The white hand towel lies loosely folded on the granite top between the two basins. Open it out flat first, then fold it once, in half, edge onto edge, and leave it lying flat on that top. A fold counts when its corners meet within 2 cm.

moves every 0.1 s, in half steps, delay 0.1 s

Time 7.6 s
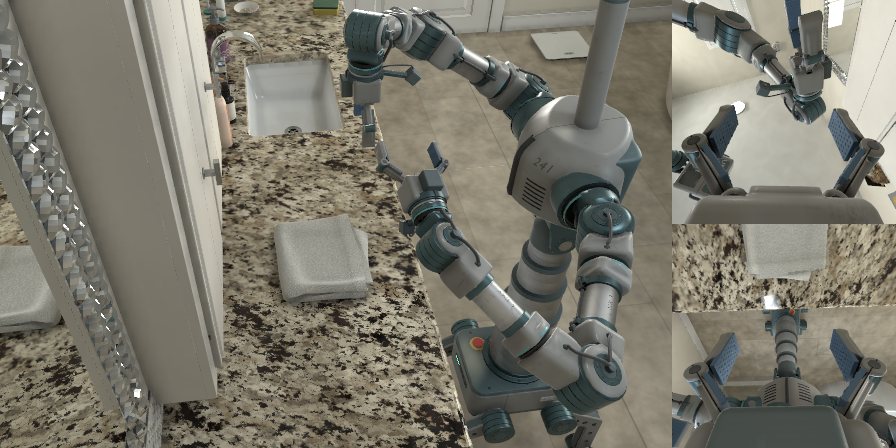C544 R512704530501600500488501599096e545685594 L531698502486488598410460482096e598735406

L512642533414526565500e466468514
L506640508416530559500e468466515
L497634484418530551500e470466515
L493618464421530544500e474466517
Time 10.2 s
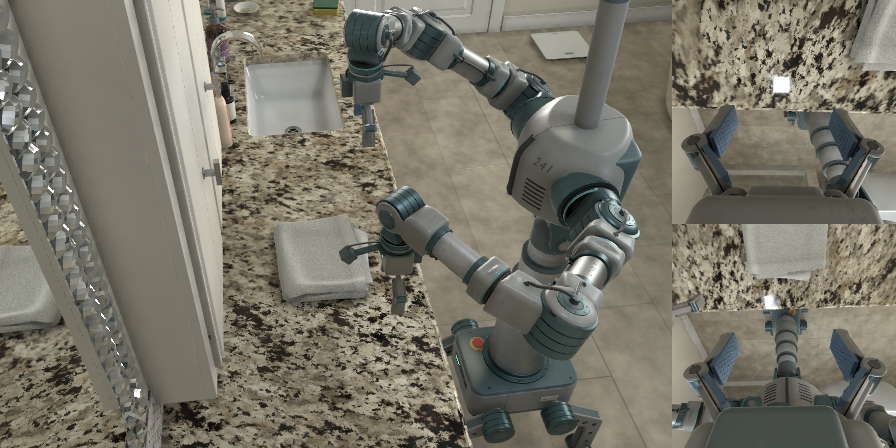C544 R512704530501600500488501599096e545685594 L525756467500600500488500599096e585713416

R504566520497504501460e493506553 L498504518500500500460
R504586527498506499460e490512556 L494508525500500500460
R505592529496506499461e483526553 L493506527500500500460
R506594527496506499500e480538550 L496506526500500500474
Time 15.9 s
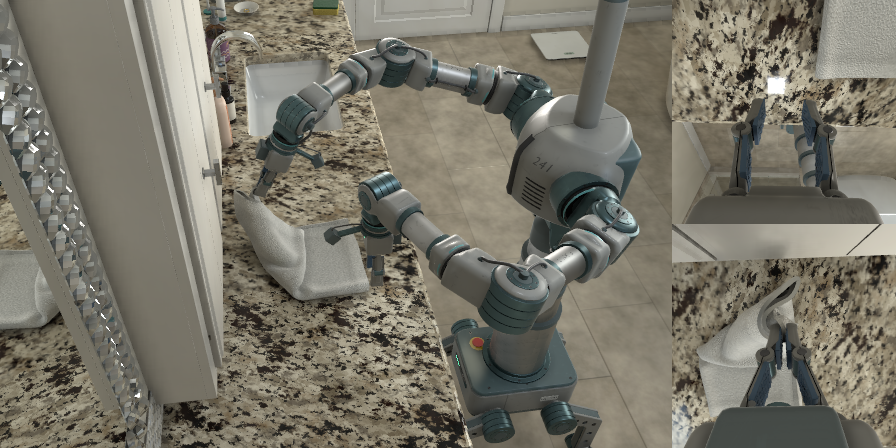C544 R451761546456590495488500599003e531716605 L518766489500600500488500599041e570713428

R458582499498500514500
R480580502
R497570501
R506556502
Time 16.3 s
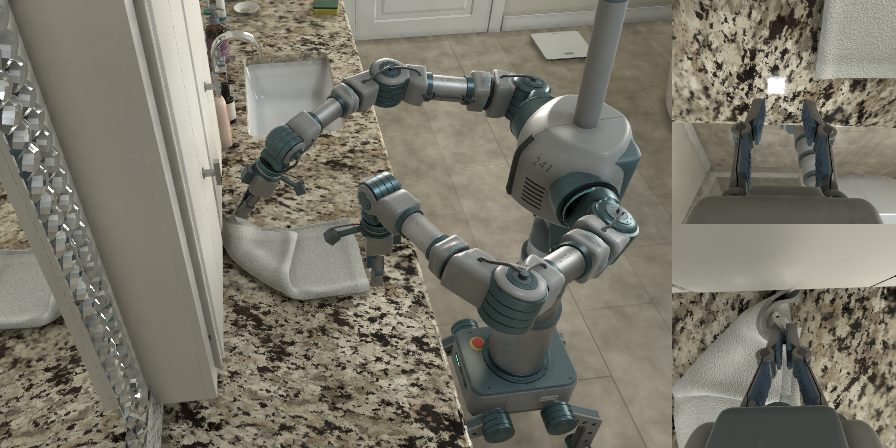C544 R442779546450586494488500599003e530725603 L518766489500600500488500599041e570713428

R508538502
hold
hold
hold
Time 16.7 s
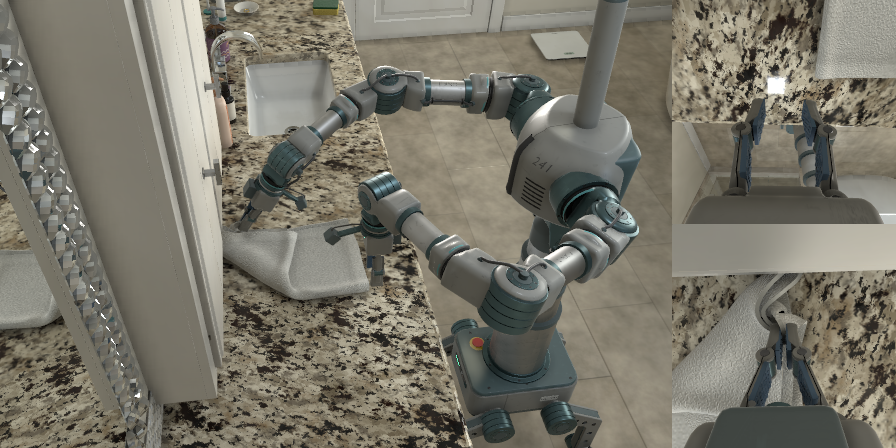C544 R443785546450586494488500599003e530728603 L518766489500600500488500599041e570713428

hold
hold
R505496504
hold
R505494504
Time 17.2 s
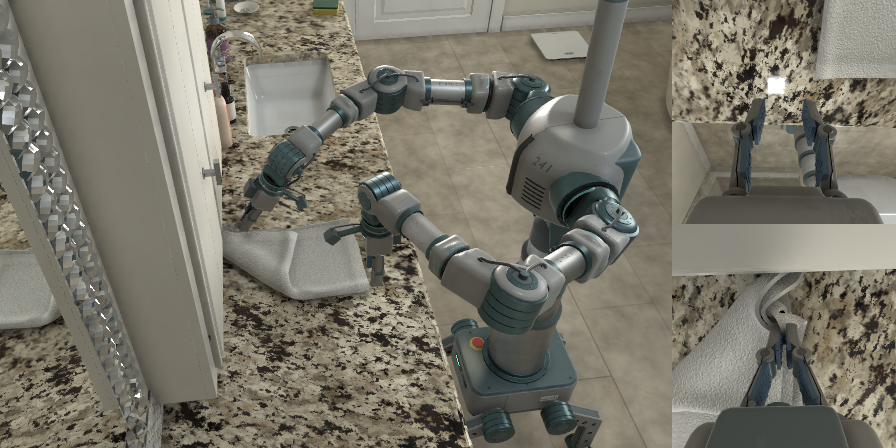C544 R443785546450586494488500599003e530727604 L518766489500600500488500599041e570713428

hold
hold
R504498501500500500540 L501498503500500500505
R504498501500500500540
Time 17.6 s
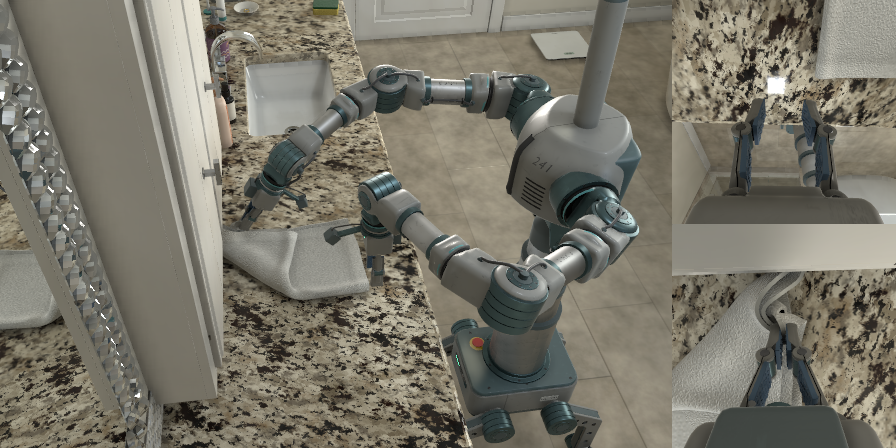C544 R443785546450586494488500599004e530727604 L518766489500600500488500599043e570713428

R503498503500500500540
R503496503500500500536
hold
hold
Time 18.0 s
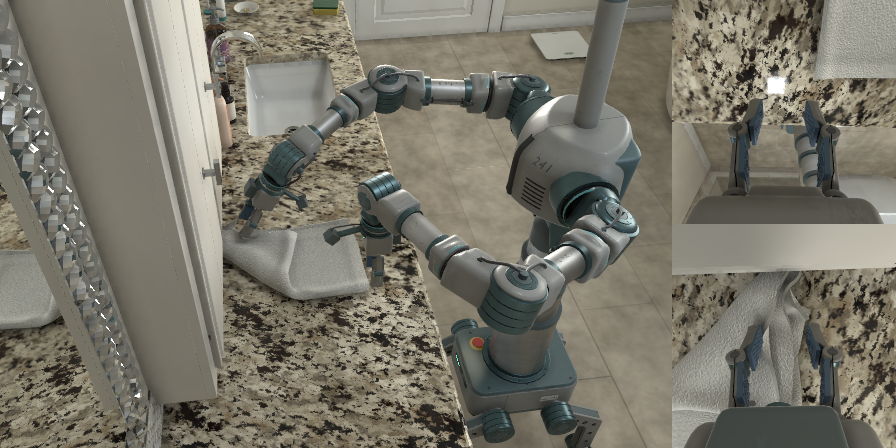C544 R443785546450586494488500599050e530727604 L518767489500600500488500599046e570713428

R503496503 L501496503
R506476519495498496500 L495500528504500499500
R510452541488496492500 L488508561508500501500
R517442552483496488500 L485512586508500501500
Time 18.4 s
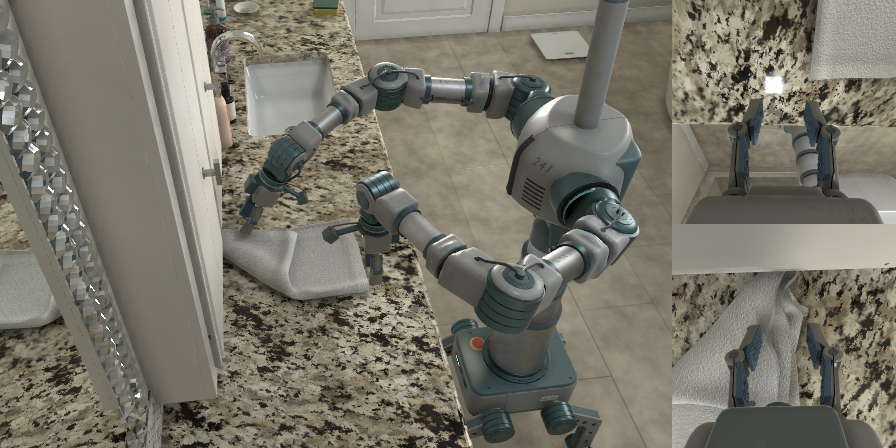C544 R444780550452587490487504599050e530725609 L516768495500600503488497599046e567714431

R527450547482494484500 L482514595510500501500
R544468525483494480500e507490542 L481516597510500501500e456510559
R560490503484494478500e508496534 L479518596508500502500e459508562
R571504489483494475500 L480518594508500502500e459510567
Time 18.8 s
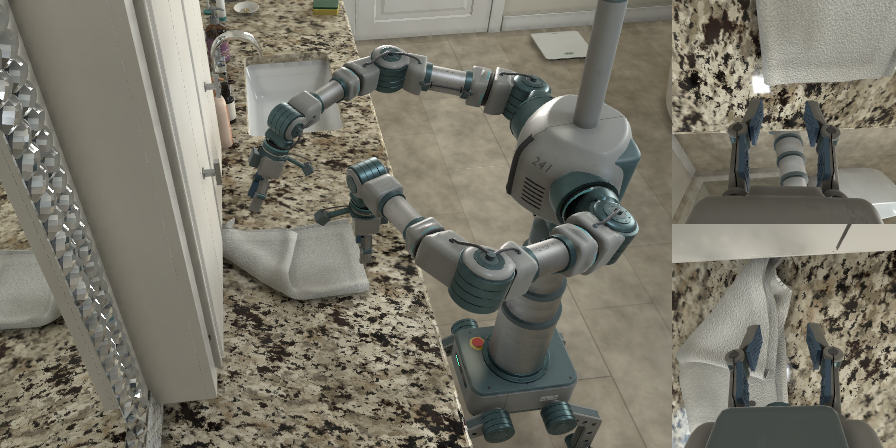C544 R452774555465591477484518597050e532722621 L512772515500600509488491599046e557716444

R575506484483494475500 L481518592510500503500
R577510483485494476500 L481518592510500503500
R578512481485494474500 L481520592508500501500
R571520481486494472500 L480526588508500502500
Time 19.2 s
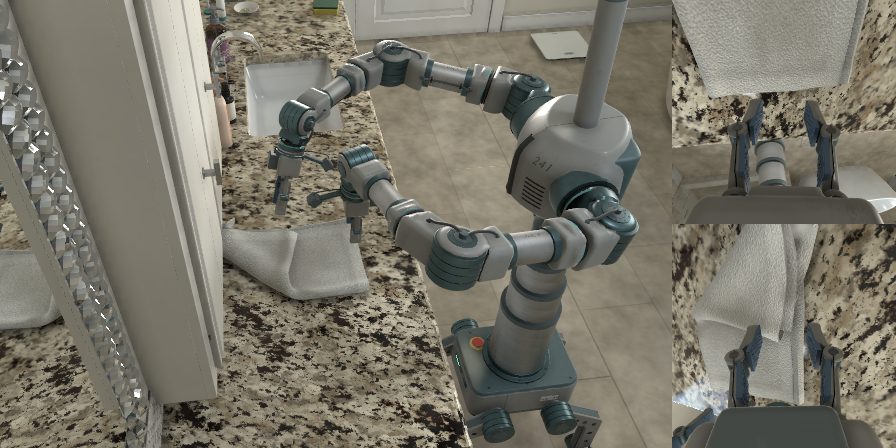C544 R468776552482592466485532594050e534725628 L507776535500599514488486598046e550719459

R566532484488494473500 L481536584506500502500
R554544484492494472500 L485546571
R540550488496496473500 L488554555
R526550490499496483500 L491552533
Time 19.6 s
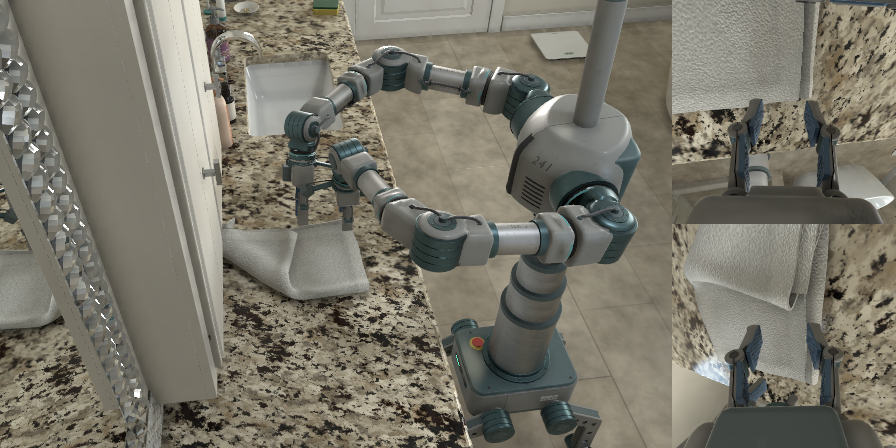C544 R479785550501591459488540591050e534731629 L503786551499599516488484598046e545726473

R518548491 L497546516
R511536493 L501536504
R506526496 L502526501
R504514495500502500500 L502514501
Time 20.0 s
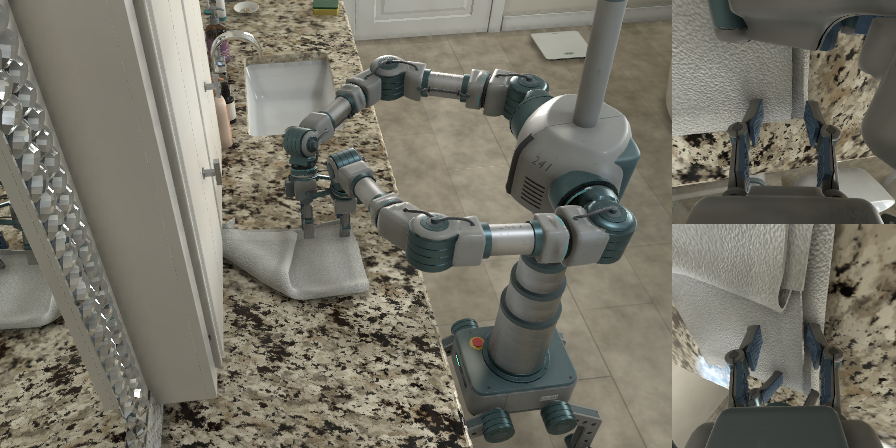C544 R481794549505591459488541590050e534736628 L502795554499598517488483598046e544730476

hold
hold
L501500498500500500500
L503500499
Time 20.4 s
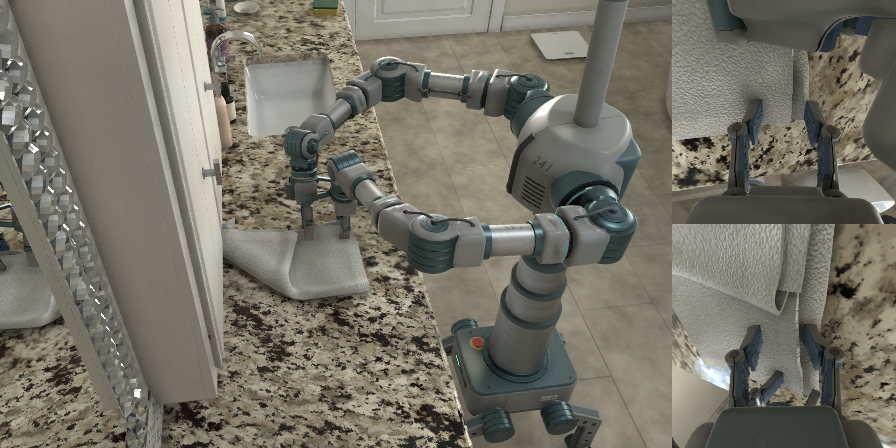C544 R481794549505591459488542590049e534737628 L502796554499598517488483598046e544731476

R503504499 L515500499
R501508503 L533502496
L544502493e501494484
Re498500493 L549502493e502490480
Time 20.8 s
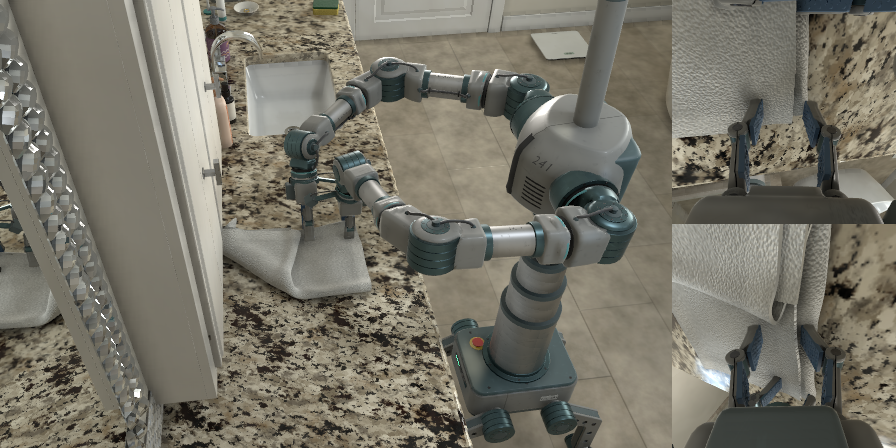C544 R481795549505591459489541590048e534737629 L508796554498599517489483598046e545730473

L551504491
L553502492
L544504493492500498500
L530506497480500496500
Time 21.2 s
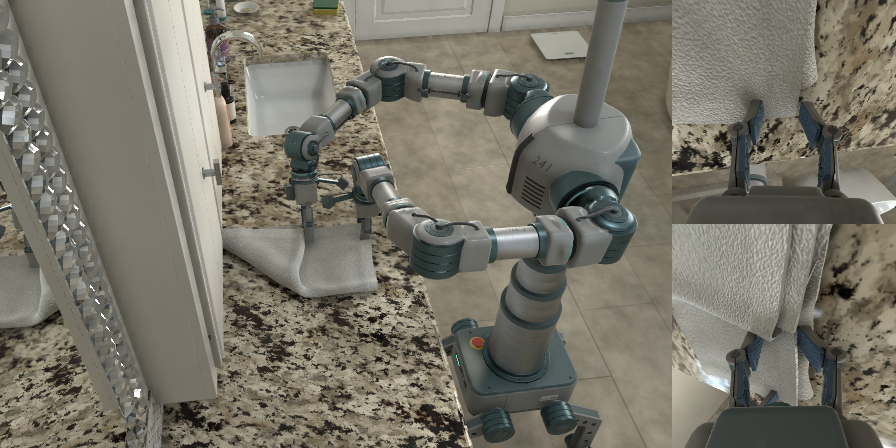C544 R481795549505591459489541591048e534736629 L517797552498599515489485598045e545727470

L521508500472498495500
L516508501468500496500
L511504499478500497500
hold
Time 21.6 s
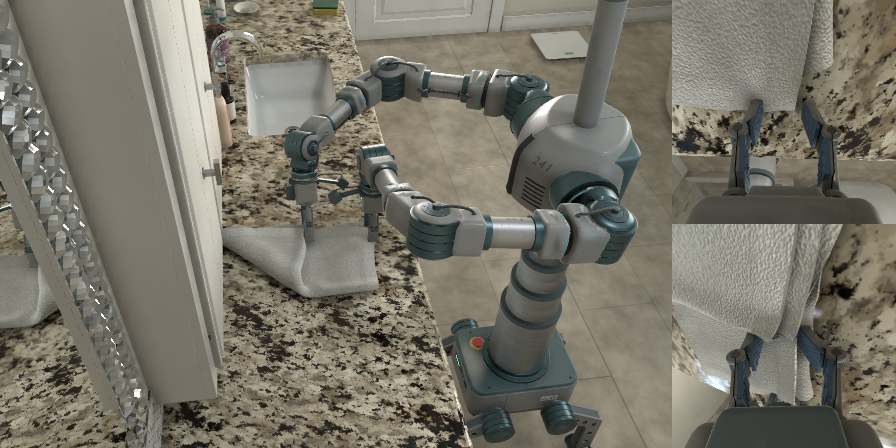C544 R481795549505591459489541590048e534736629 L520798553501600495488505599046e544725481

L503500497
L503500497500500500500
hold
L503498499500500500460
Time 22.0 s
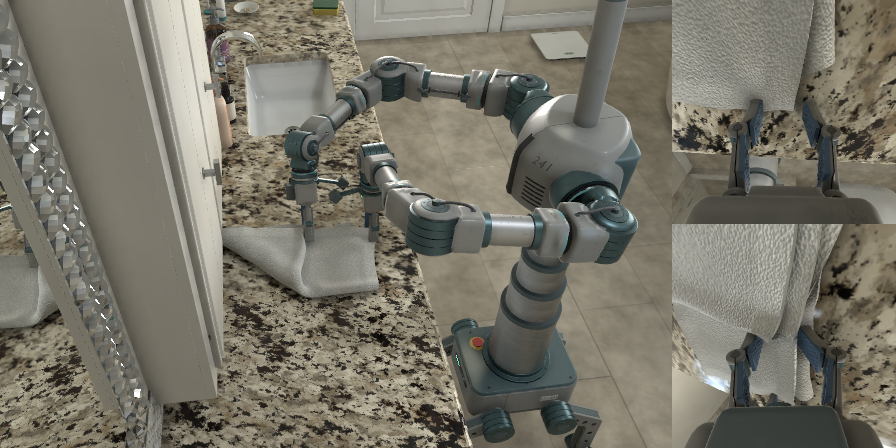C544 R481795549505591459489541591048e534736629 L520798553501600495488505599046e544725481

L501500498500500500460
L503500499500500500460
L503500499501500498464
hold
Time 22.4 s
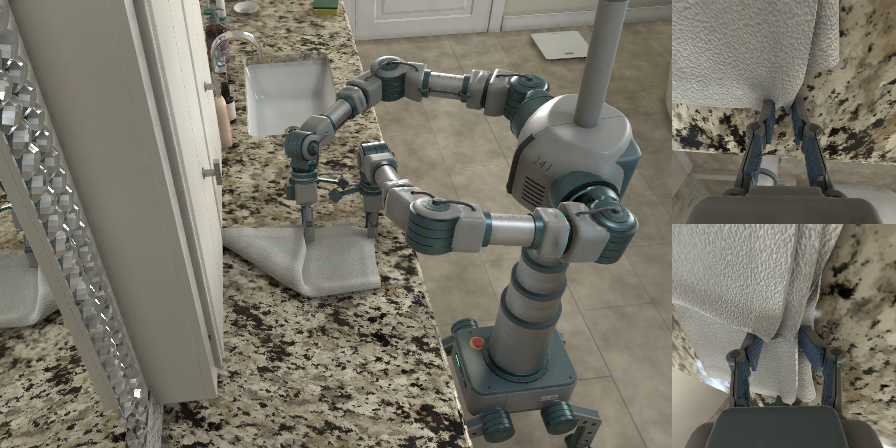C544 R481795549505591459489541591048e534736629 L520798553501600494488506599003e544725482

L503502499502500501500
hold
hold
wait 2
L503492490
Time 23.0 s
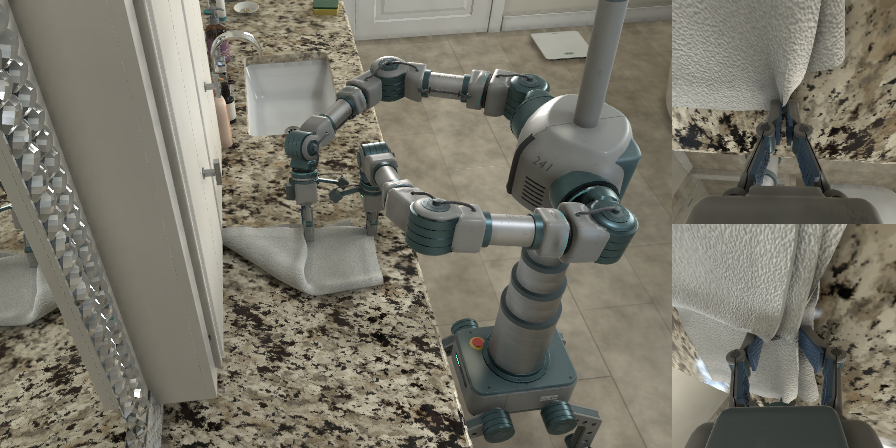C544 R481795549505591459489541591048e534736629 L520798553501600494488506599003e544725482

L504462468504500499500
L508434444506500500500
L508420429508500501500
L509422421506500500500
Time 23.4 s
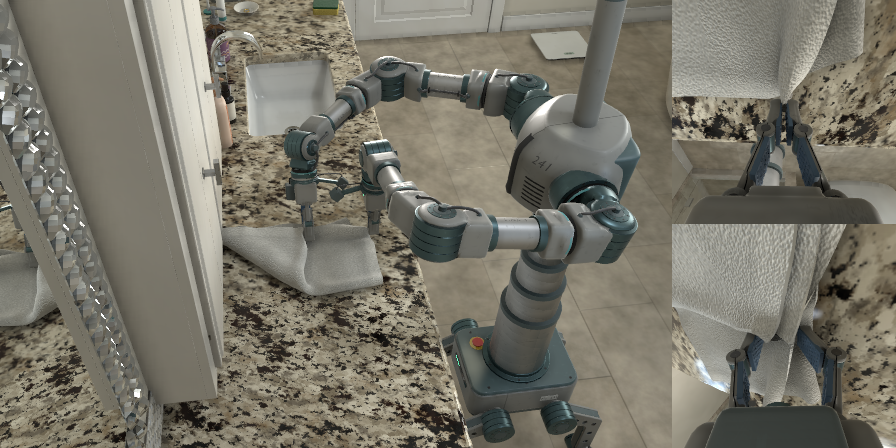C544 R481795549505591459489541591048e534736629 L521787543500600499488501599003e547719468

L509430415e531466418
L509436408e535466423
L507442406
L508446404
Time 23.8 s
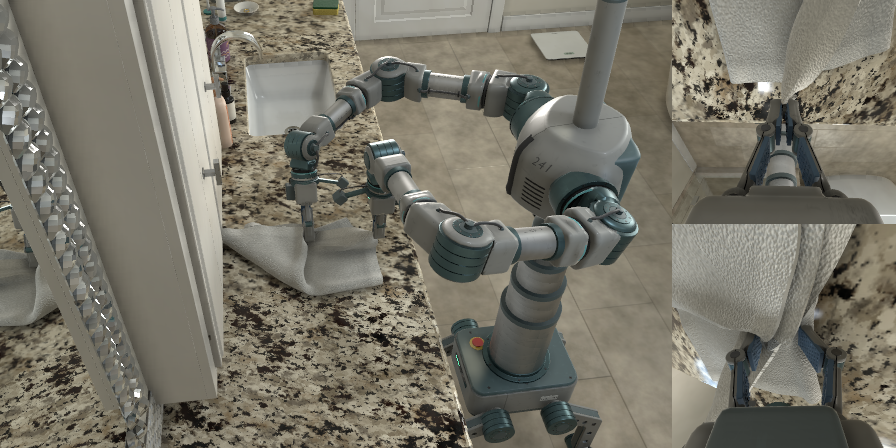C544 R481795549505591459489541591048e534736629 L522774524500600500488500599003e555712451

L507452399
L506462397
L505480394e551502428
L502502396
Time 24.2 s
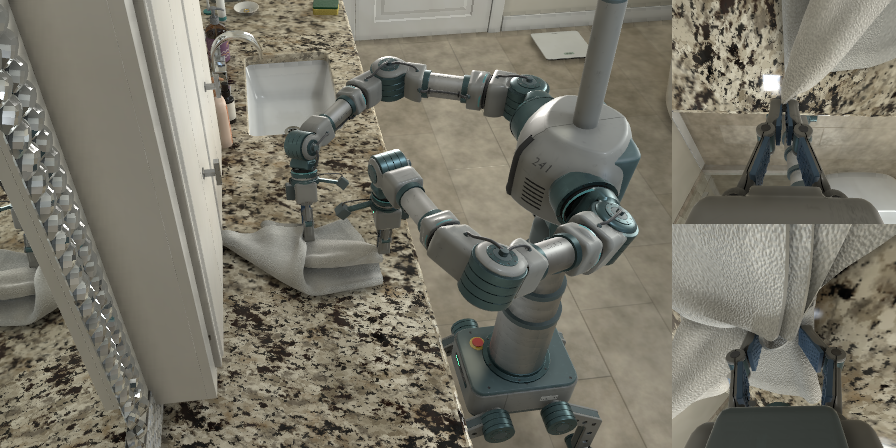C544 R481795549505591459489541591048e534736629 L524766502501600501488499599003e566711434

L502522398
L499540401497500501500
L495550406
L495556410e541536457
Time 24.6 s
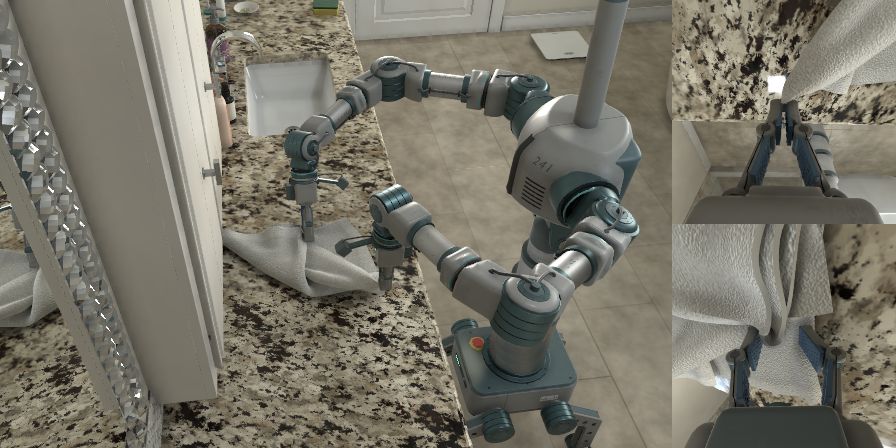C544 R481795549505591459489541591048e534736629 L523774481501600500488500599003e576718421

L497556413e539528464
L496552415
L497544425
R505488497502500501500 L498540436
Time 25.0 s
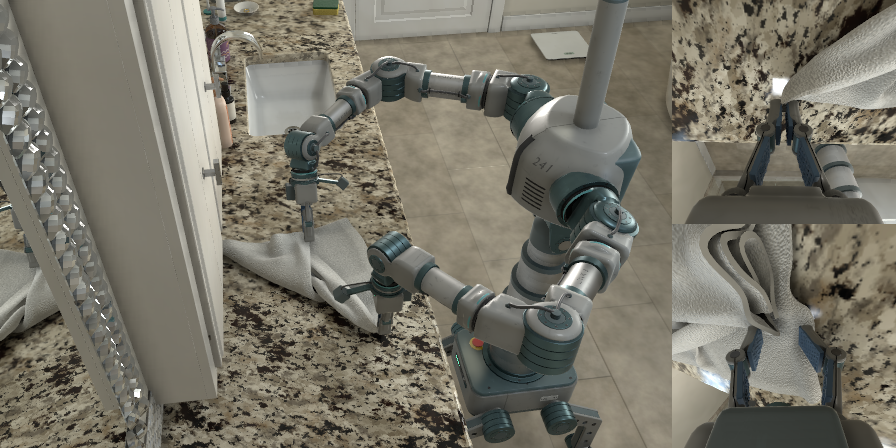C544 R481795549505591459489541591048e534736629 L522786463501600501489500599003e585724413

R513458492506500500500 L500532449
R526438477510500501500 L499520464
R543440457514500502500 L501506484
R557462441514500502500
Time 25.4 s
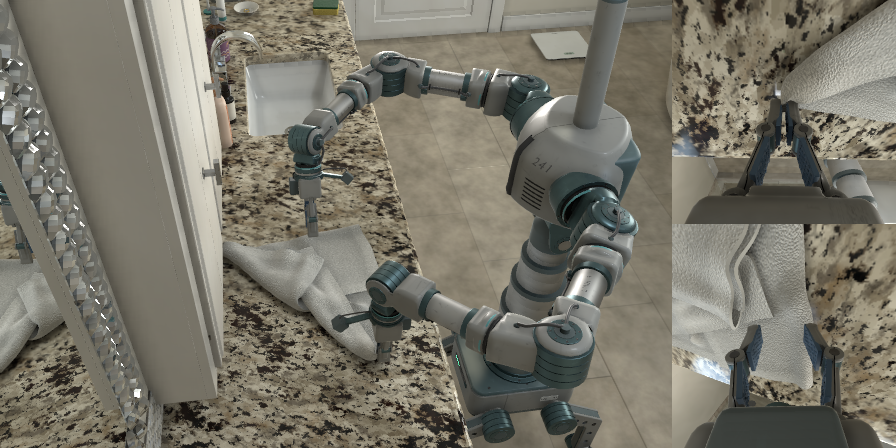C544 R486785544504594466489534593050e533729626 L522791455501600500488500599003e589727411

R561484429512500502500
R561502427511500499500
R561506427510500501500e489486436
R564506426510500501500e492484432
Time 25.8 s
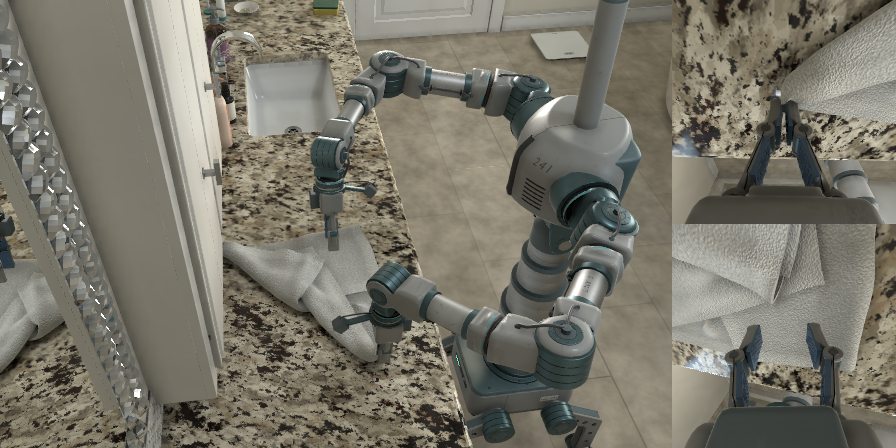C544 R499785528503597475488525596050e531725614 L522791455501600500488500599003e589727411

R563506430510500501500e494490429
R560506433508500501500e497494432
R551504441506500502500
R538502455506500502500
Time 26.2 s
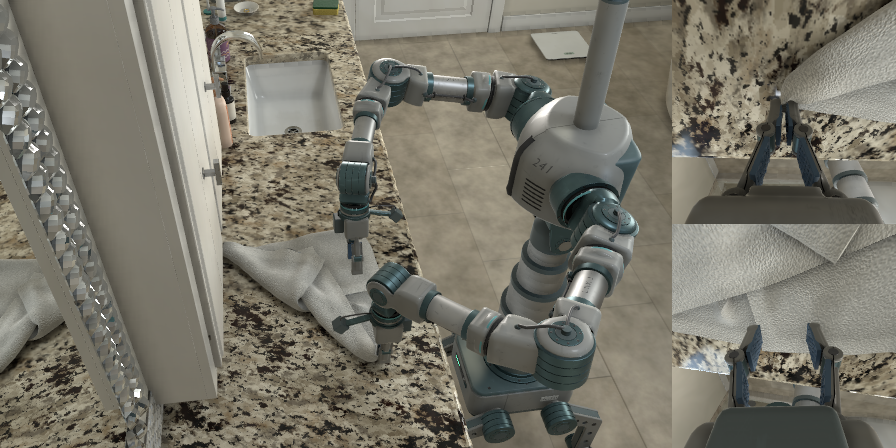C544 R511786513502598481488519598050e530722600 L522791454501600500488500599003e588727411

R521500480
hold
hold
hold
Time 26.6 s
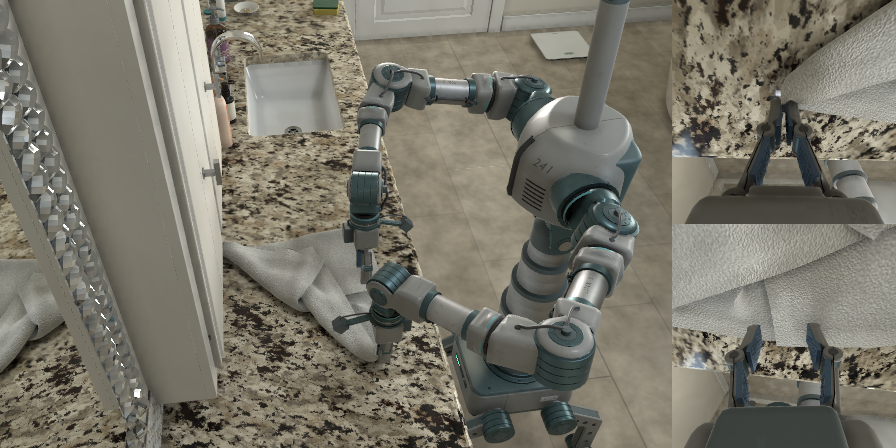C544 R514787510501599483488517598050e530722597 L522791455501600500488500599003e588727411

hold
R516508488
R527520475
R526528479
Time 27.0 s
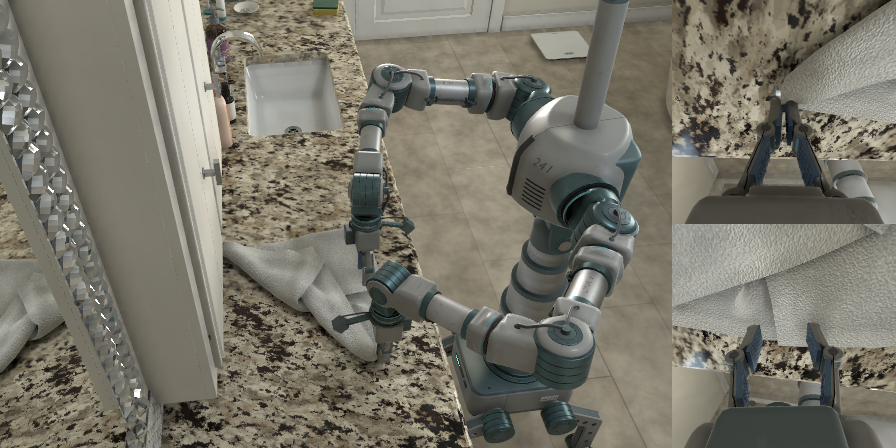C544 R516789507502599483488517598050e530723594 L522791455501600500488500599003e588727411

R514526488
R508524496
R504518501
R503510503
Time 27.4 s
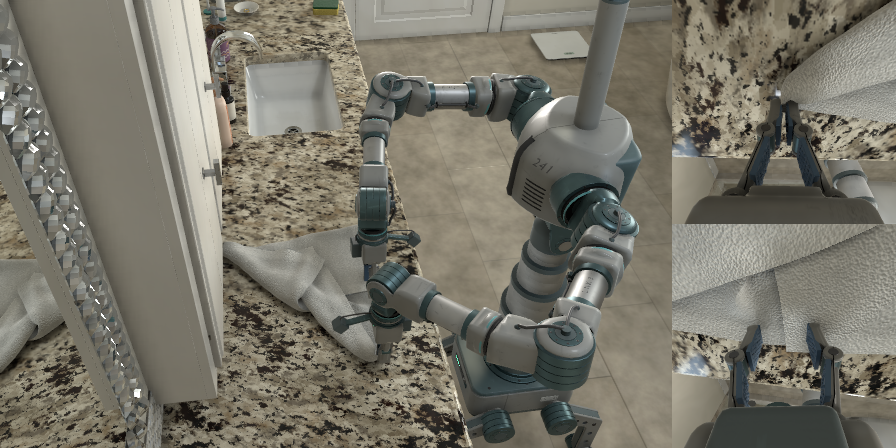C544 R518795505501599483488517598050e530726592 L522791455501600500488500599003e588727411

hold
hold
R505502504 L476498503
R509502505 L449498502
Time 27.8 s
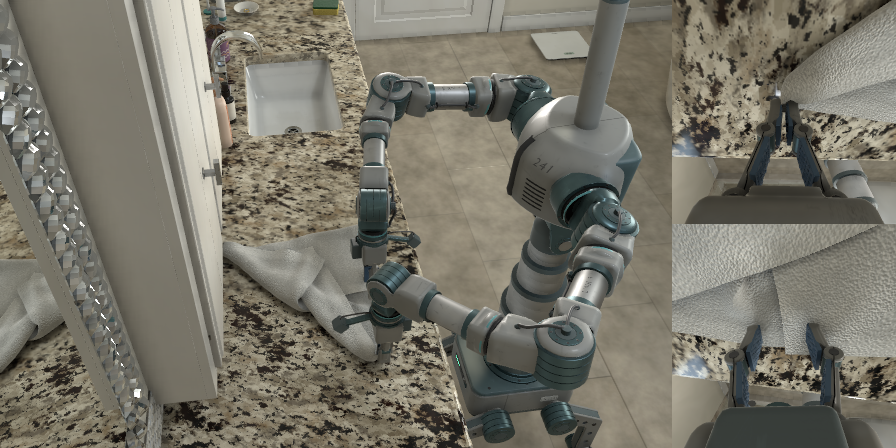C544 R518795505501599483488517598050e530726593 L520791455501600500488500599003e587727412

R512502508 L427498504
R514502509 L419498503e440498543
R518502510 L417496503e438496549
R518502510 L415494502
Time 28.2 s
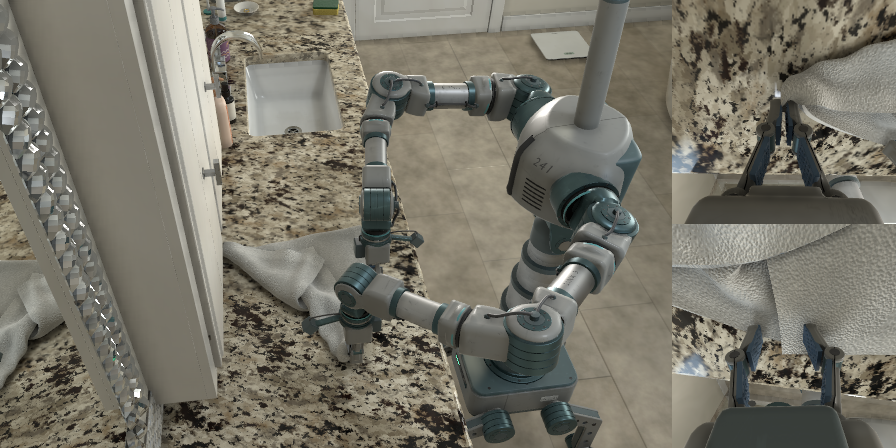C544 R521795506501599483488517598049e530725594 L503791455502600500488500599003e574726421

R518502510 L417498503
R518502510 L418498501
R516500509 L424498501499498504500
R515500507 L435496500
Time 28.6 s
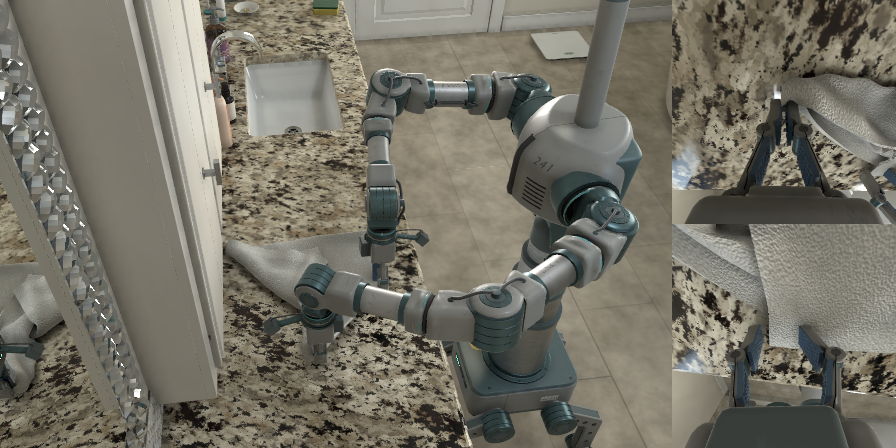C544 R524796508501599483488517598048e530725595 L485792455502600501488500599003e562728433

R511502504510500501500 L454496500
R510504503523500501500 L470496501
R508506501530500504500 L481496500499500502500
R506506500530500504500 L485496501
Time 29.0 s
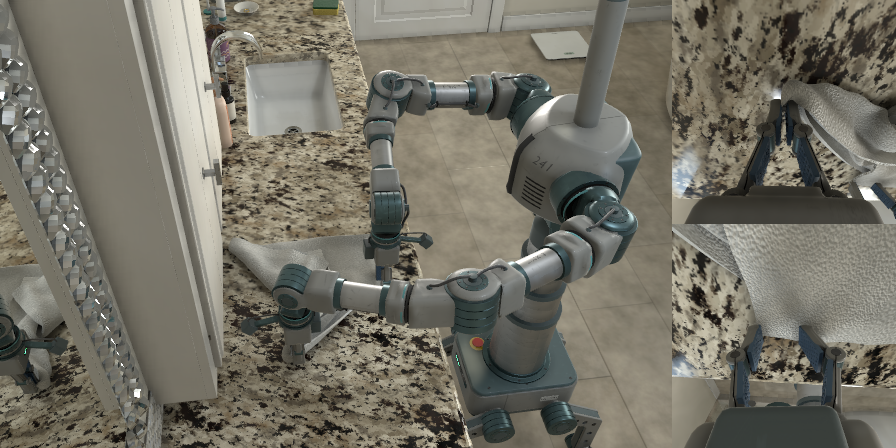C544 R525797508500600497488503599048e531723588 L477792455501600500488500599003e556730441

R506504500518500502500
R505506504508500501500
hold
L501496503
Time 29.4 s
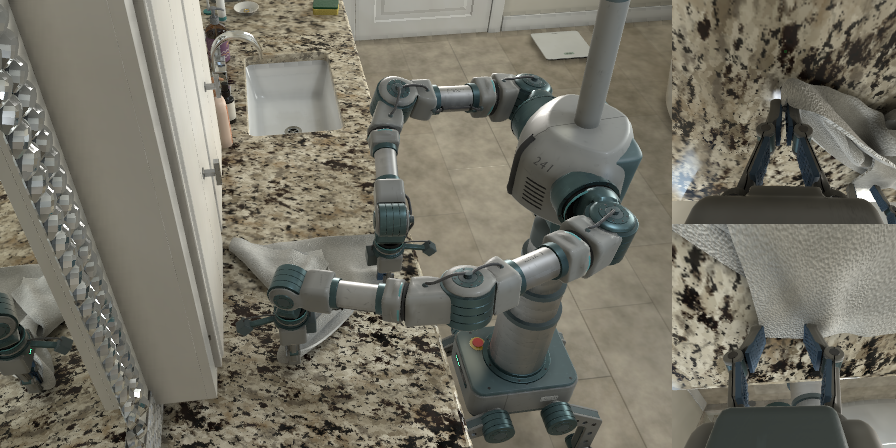C544 R526797507499600505488495599049e532722583 L476792455500600500488500599003e555730443

hold
hold
hold
R499488497
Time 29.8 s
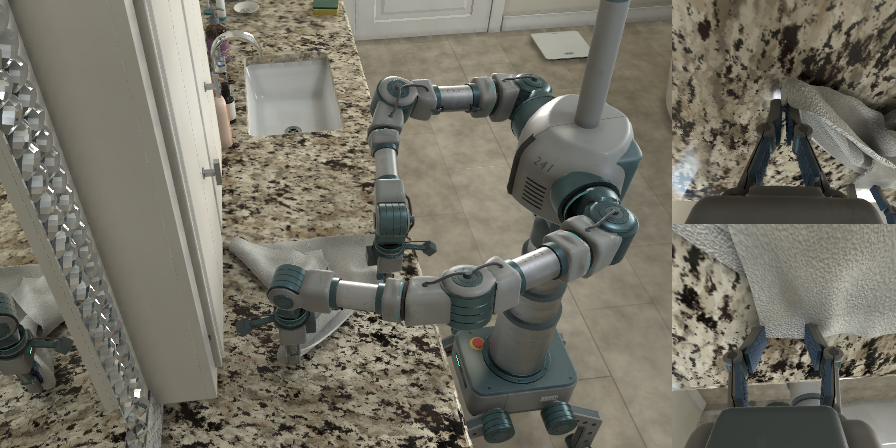C544 R526797507499600505488495599049e532722583 L476792454500600500488500599003e555730443

R495478488503498499500
R492484480502496501500
R492500479502494501500
R496512486502496501500
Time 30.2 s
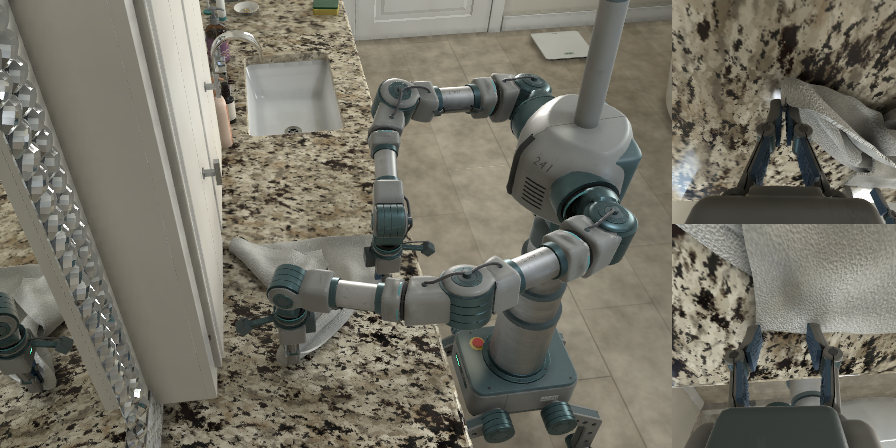C544 R524796504499600506485493599050e533722578 L476792455500600500488500599003e555730443

R501516496
L503496503
hold
R501504504
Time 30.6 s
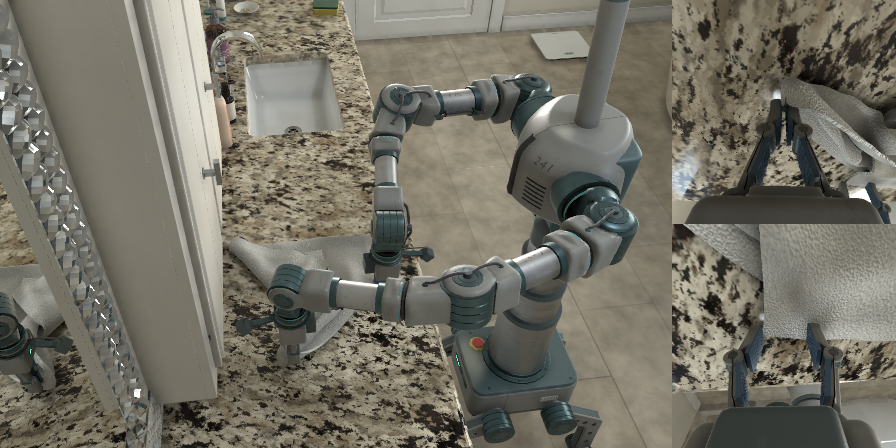C544 R524797503499600507484493599050e534723577 L476792455500600500488500599003e555730443

hold
R501500504
R499488497500504500500
R495476488500508500500
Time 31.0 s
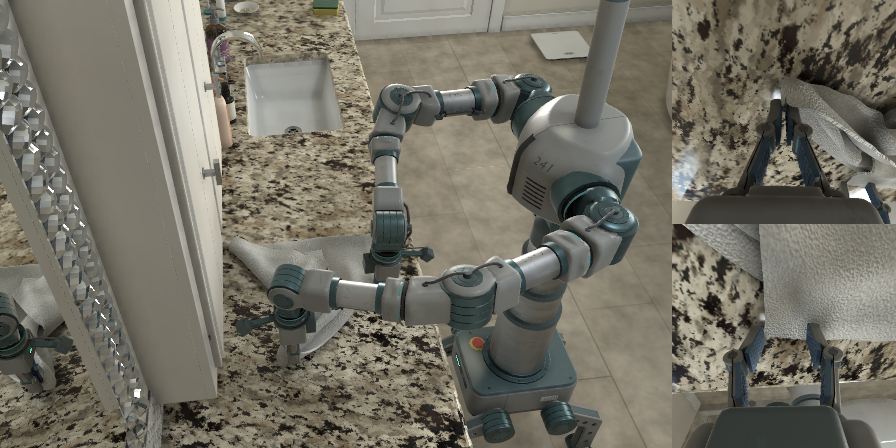C544 R524797502499600507485493599050e534723576 L476792455500600500488500599003e555730443

R495484482499512502500
R496500480499512502500
R497514489500508500500
R501516498
